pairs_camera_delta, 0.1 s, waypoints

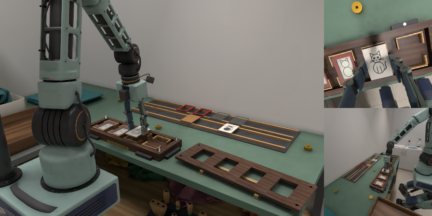R -92 72 1099, 9 91 42, 79 19 -58, 55. Base. Camera 512, -3 -94 -35

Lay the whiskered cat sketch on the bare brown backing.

position x=+0 y=+6 z=+3 rotation rx=-0.1 ry=-0.2 rz=+0.2 grip=-8 | base forward=+0 left=+0 turn_left=+0.0
